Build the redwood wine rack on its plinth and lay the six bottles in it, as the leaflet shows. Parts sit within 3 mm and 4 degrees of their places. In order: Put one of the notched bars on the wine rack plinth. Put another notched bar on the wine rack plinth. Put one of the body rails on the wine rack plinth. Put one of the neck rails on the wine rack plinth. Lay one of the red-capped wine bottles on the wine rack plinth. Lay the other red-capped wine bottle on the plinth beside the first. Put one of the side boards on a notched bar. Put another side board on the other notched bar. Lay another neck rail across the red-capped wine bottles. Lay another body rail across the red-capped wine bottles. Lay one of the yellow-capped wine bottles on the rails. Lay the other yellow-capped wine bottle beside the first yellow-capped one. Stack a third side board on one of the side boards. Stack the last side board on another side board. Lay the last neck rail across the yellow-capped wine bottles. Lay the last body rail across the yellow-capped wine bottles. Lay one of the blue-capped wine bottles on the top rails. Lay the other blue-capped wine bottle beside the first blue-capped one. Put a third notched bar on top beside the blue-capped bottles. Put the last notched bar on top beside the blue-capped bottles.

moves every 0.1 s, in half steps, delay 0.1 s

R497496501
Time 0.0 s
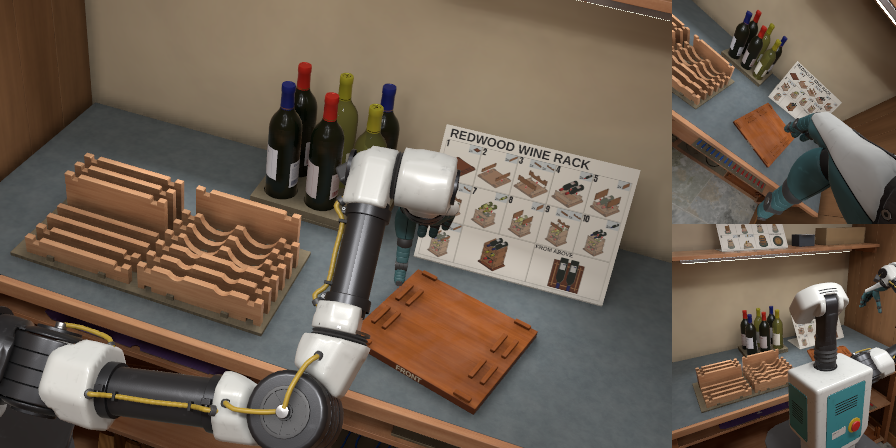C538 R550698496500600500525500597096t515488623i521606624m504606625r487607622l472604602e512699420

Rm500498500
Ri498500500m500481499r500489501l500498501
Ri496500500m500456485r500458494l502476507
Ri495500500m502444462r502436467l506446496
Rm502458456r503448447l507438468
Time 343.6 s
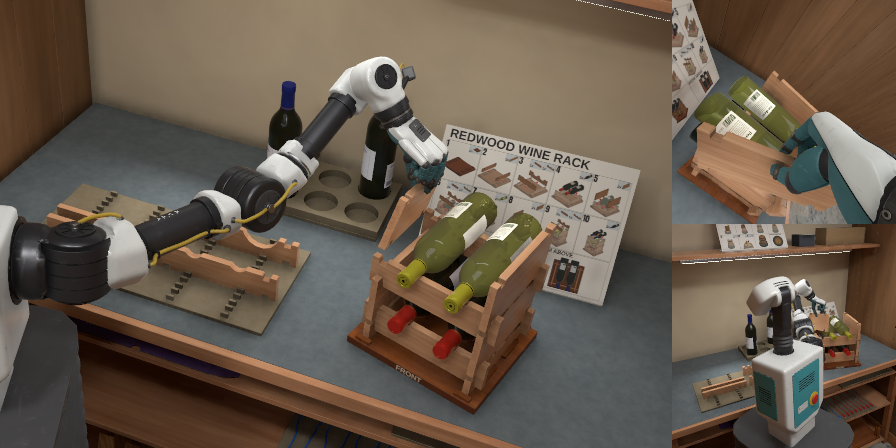C538 R568732588505600498587495452002t517534624i516557626m507545563r490543556l478542551e489722553

R487492505499500497500
R474490517499498497500
R460486531499496497500t504518493i504481492
R450482541502494497500
R438478552502492497500
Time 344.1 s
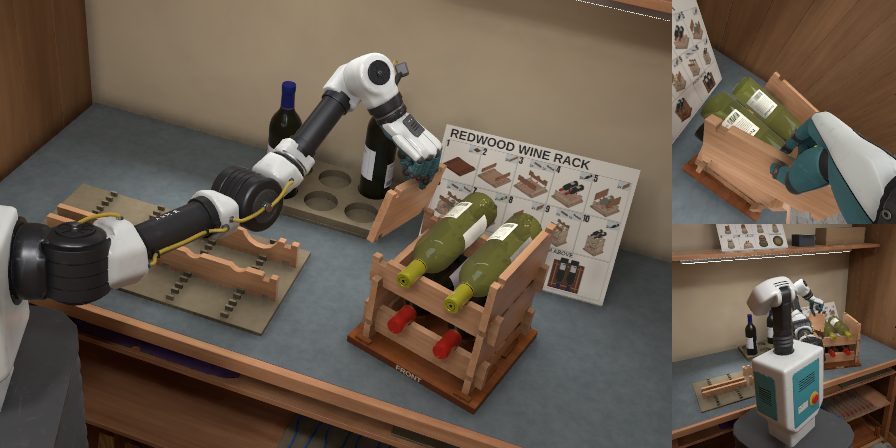C538 R565731591506600498588494453002t519535624i516558625m507545563r490543556l478542551e487723555

R429474559501492496500t499518493i501480491
R427472559501490496500
R429468556501490496500
R438470545501492498500t499519493i503481492
R450474534501494498500
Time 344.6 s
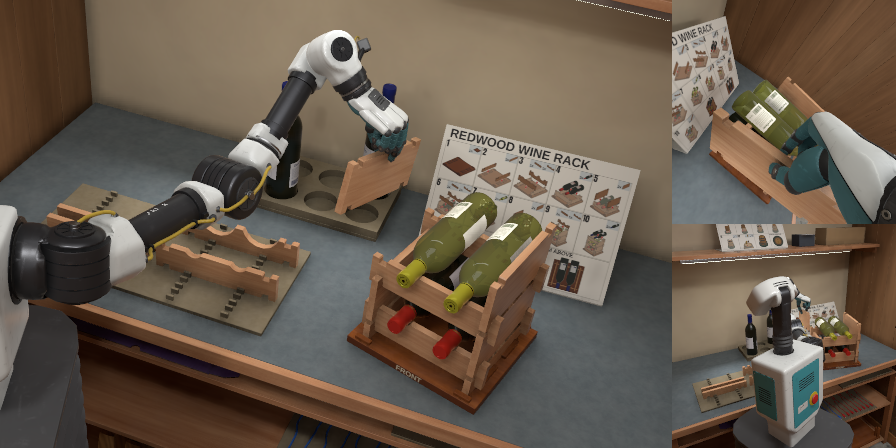C538 R550726605510600499591491459002t520534624i516557625m507545563r490543556l478542551e478723563

R472484517
R487490505
hold
Rt498519493
hold
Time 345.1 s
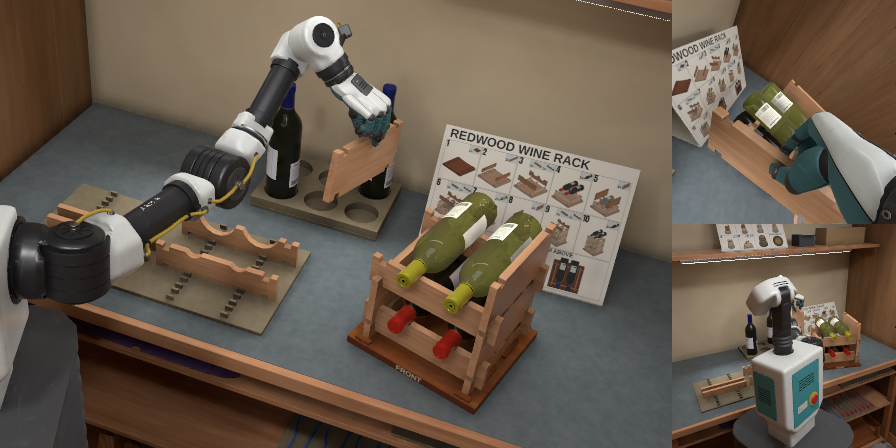C538 R544723610511599500592490462002t519534624i516557625m507545563r490543556l478542551e474721566

Rl501499502
hold
Rl501499502
Rl501499502
hold
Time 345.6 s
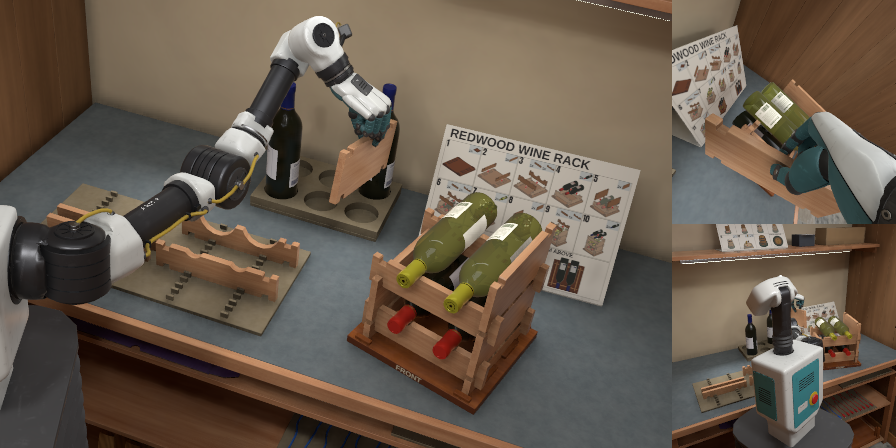C538 R544723610510599500592490462002t517534624i516557625m507545563r490543556l478541553e474721566

Rt501519493l501499501
hold
R498494496
hold
hold
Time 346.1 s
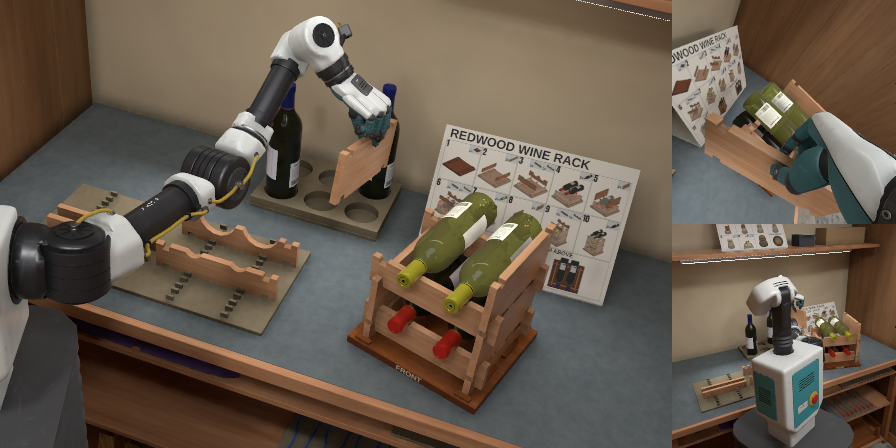C538 R544723610510599500592490462002t517534624i516557625m507545563r490543556l479540554e474721566

hold
R508498488503502499500
R522502478504502498500
R538506465508506496500
R547510455509506494500
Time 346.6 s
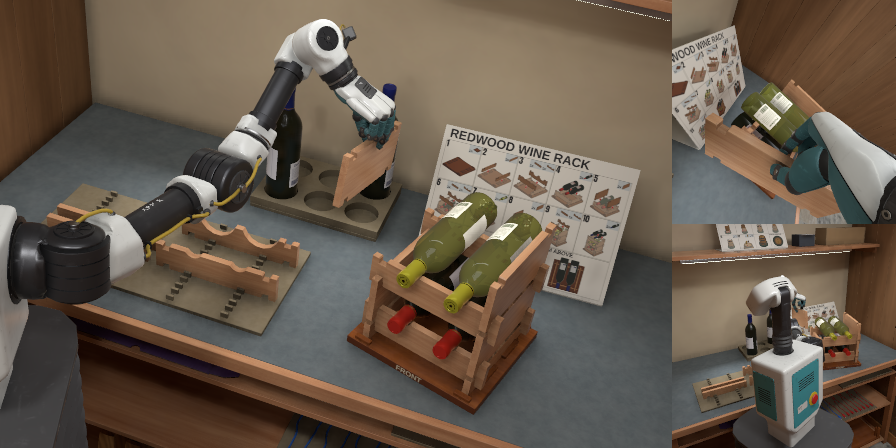C538 R546724608511599502591490461002t517534624i516557625m507545563r490543556l479540554e475722565

R558514443510508492500
R564518434511508491500
R564520430513510492500
R557520430513510492500
R547516438510512492500
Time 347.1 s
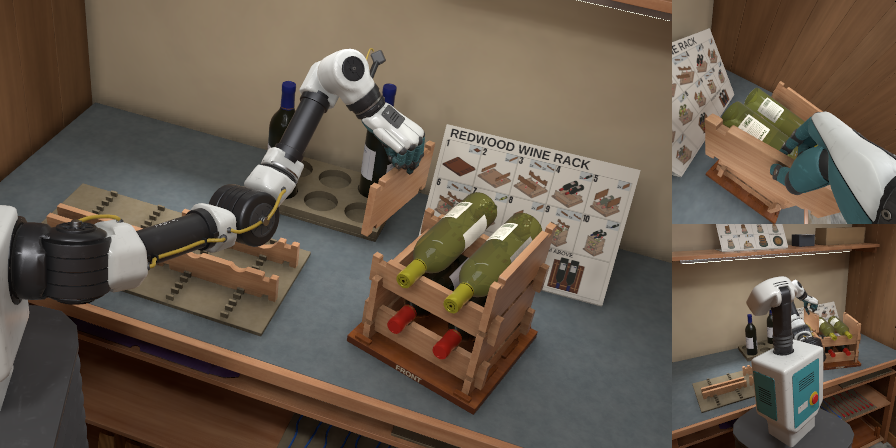C538 R561729595518598510588489453002t517534624i516557625m507545563r490543556l479540554e487731554

R533510450509510494500
R516504470505506496500
hold
R498496496
hold
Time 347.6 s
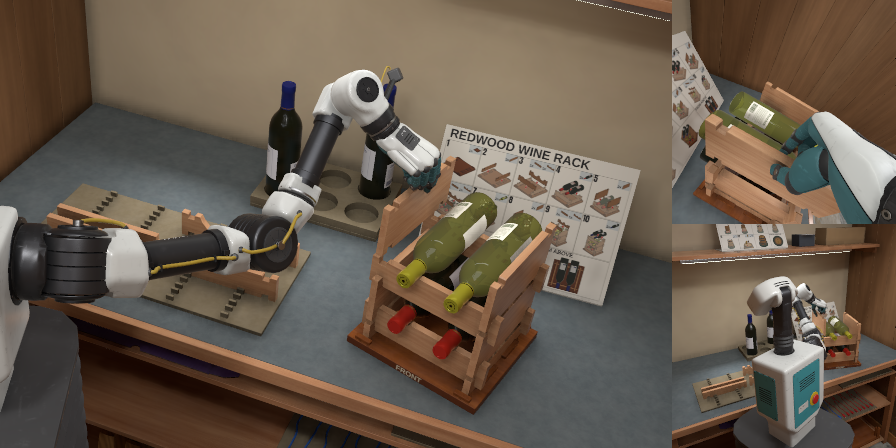C538 R568732587522597514585488448002t517534624i516557625m507545563r490543556l479540554e495736542

hold
R498508496504502498500
R496520495505502496500
R496526495
R498522496
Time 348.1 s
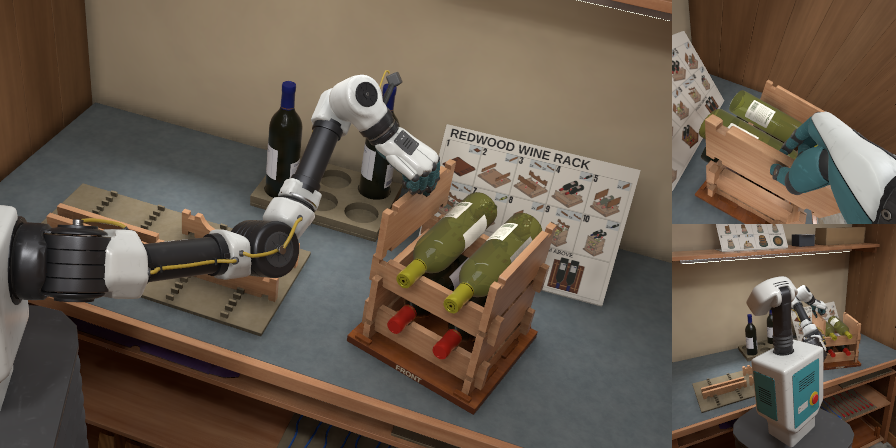C538 R568735587523596515584488447002t517534624i516557625m507545563r490543556l479540554e496738540

R497518498
R497514498
R498514496
R498514496
R498518496
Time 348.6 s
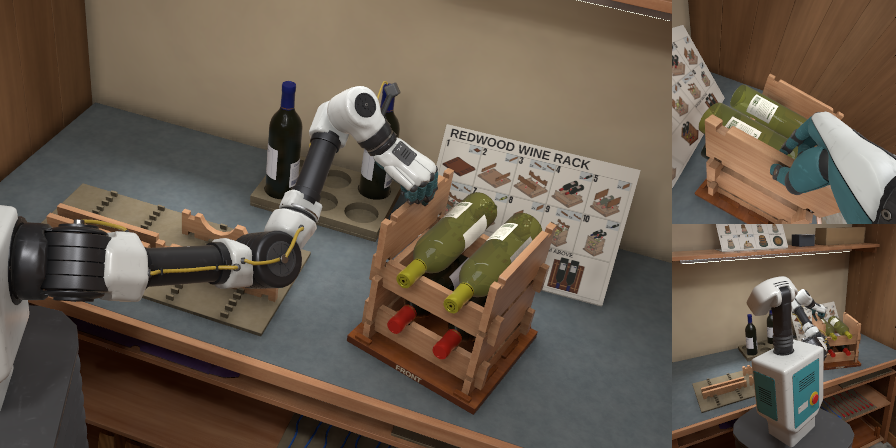C538 R568740587523596515584488447002t517534624i516557625m507545563r490543556l479540554e498741536

R498516496
R497514498
hold
hold
hold
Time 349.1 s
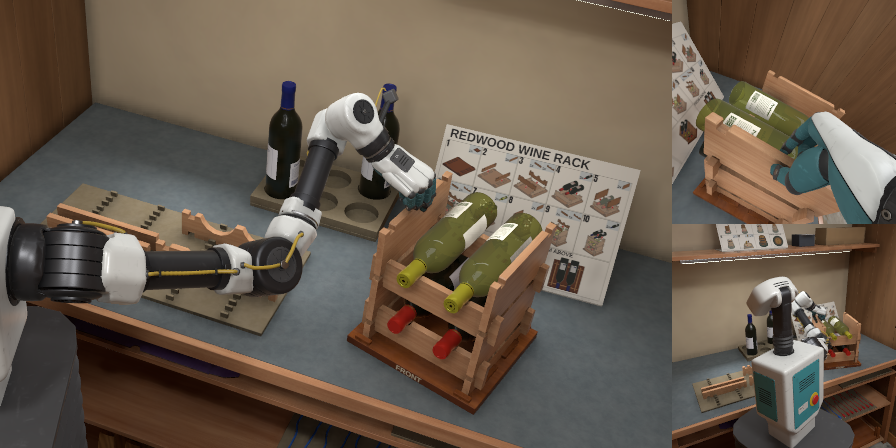C538 R568742586524596515584488447002t517534624i516557625m507545563r490543556l479540554e499742534

hold
R499506504496500502500
R499506504495500504500
R499506504495500504500
R499508504495500504500
R499508504495500504500
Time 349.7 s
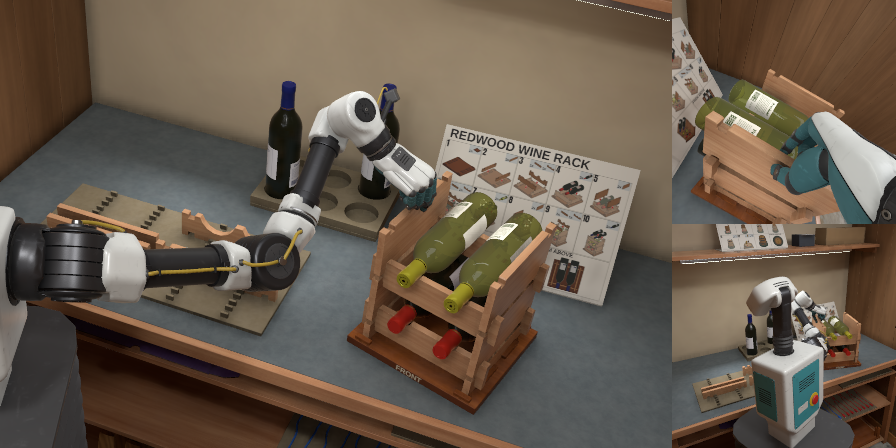C538 R568742586523597513584488447002t517534624i516557625m507545563r490543556l479540554e498742536

hold
hold
hold
R499492504
R499478504
R499464504
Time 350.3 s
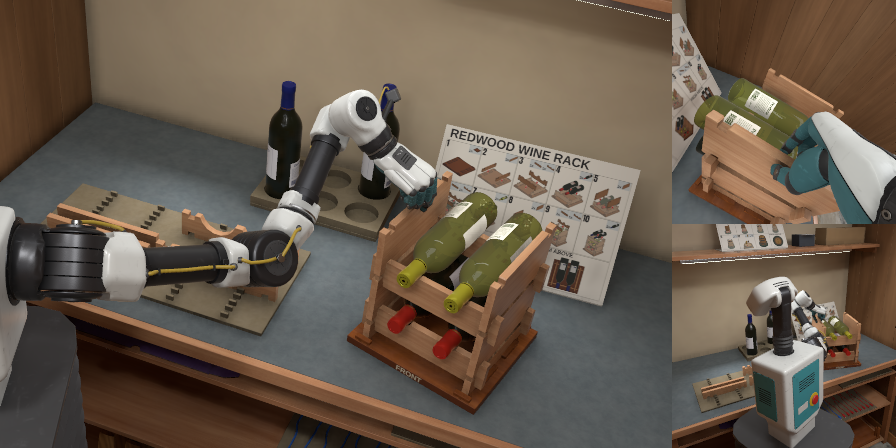C538 R568742586521597512584488447002t517534624i516557625m507545563r490543556l479540554e497741538

R496458499
R493452496
R494456494
R496468495
hold
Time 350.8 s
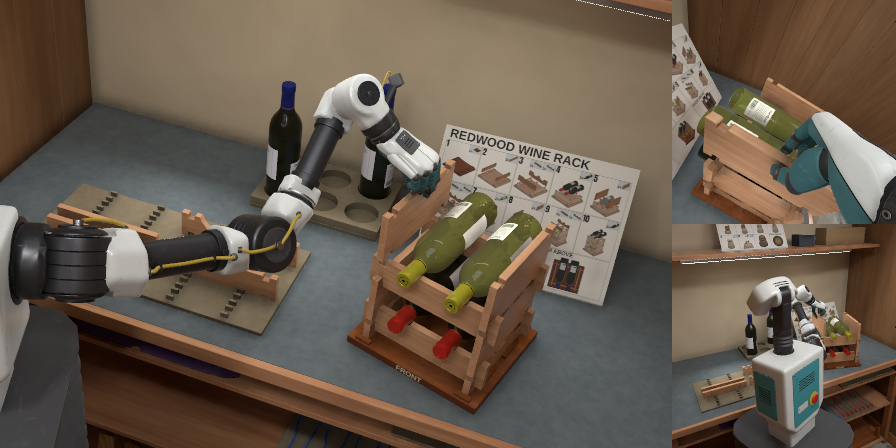C538 R568734587521597511584488447002t517534624i516557625m507545563r490543556l479540554e495736543

hold
hold
hold
hold
R498494496496502502500
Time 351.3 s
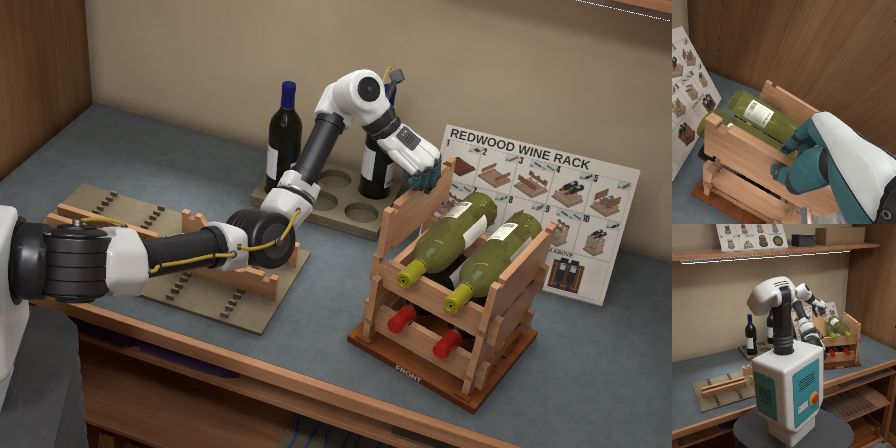C538 R568733587521597511584488447002t517534624i516557625m507545563r490543556l479540554e494735544

R498492499492502504500
R497492501494502506500
R497494501496500502500
hold
hold
